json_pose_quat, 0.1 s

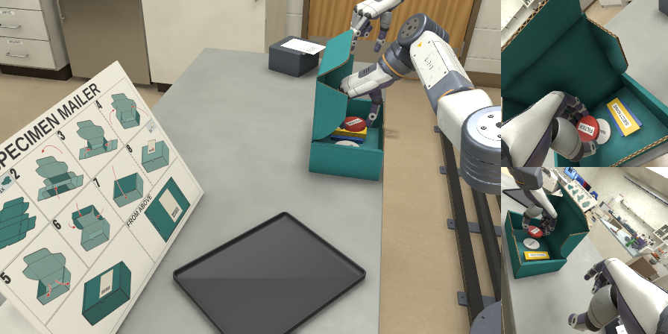R 621 -289 936, 15 14 -98, 72 67 21, 45, tips 15 6 124, 15 88 125, 7 43 74, -10 40 66, -21 39 59. L 609 -31 865, -1 0 -100, -100 -6 1, 44, tips 15 -16 125, 22 -75 126, 4 -76 125, -13 -69 122, -28 -72 109. Base. Camera 568 912 1374, 23 -79 -57, -96 -28 0
{"right": {"position": [0.621, -0.289, 0.936], "rotation": [0.041, 0.398, 0.912, 0.096], "gripper": 0.045, "thumb": [0.015, 0.006, 0.124], "index": [0.015, 0.088, 0.125], "middle": [0.007, 0.043, 0.074], "ring": [-0.010, 0.040, 0.066], "little": [-0.021, 0.039, 0.059]}, "left": {"position": [0.609, -0.031, 0.865], "rotation": [0.002, 0.728, -0.685, -0.002], "gripper": 0.044, "thumb": [0.015, -0.016, 0.125], "index": [0.022, -0.075, 0.126], "middle": [0.004, -0.076, 0.125], "ring": [-0.013, -0.069, 0.122], "little": [-0.028, -0.072, 0.109]}, "base": [0.000, 0.000, 0.000]}

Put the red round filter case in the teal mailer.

{"right": {"position": [0.621, -0.289, 0.935], "thumb": [0.015, 0.005, 0.124], "index": [0.015, 0.089, 0.125], "little": [-0.021, 0.039, 0.060]}, "left": {"position": [0.617, -0.031, 0.824], "rotation": [0.002, 0.728, -0.685, 0.000], "gripper": 0.029, "thumb": [0.016, -0.036, 0.121], "index": [0.021, -0.063, 0.123], "middle": [0.004, -0.069, 0.124], "little": [-0.028, -0.071, 0.109]}}
